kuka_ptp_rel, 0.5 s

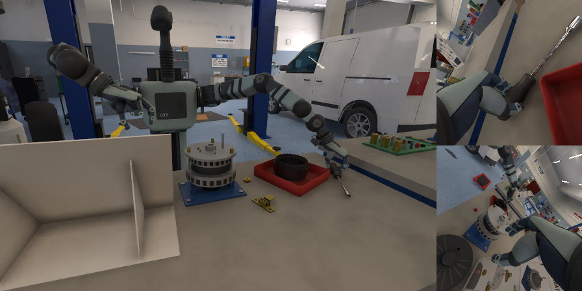R joints 135 35 43 77 8 -62 -83, 551 -139 242, 3 21 -98, 11 97 22, 53, tips 13 7 104, 20 72 105, 6 72 106, -8 34 55. L joints 116 39 14 56 36 -11 -10, 598 563 18, 0 -1 -100, -62 -78 0, 26, tips 14 -17 105, 17 -56 105, 4 -55 105, -10 -54 102. Torso joints 621. Base. Camera 1193 -116 384, -90 30 -33, 31 95 1

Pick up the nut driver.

R: GRIP(53.5)
L: PTP_REL {A1 12.47, A2 -2.44, A3 1.51, A4 6.43, A5 10.73, A6 -1.59, A7 -2.06}
L: GRIP(11.0)
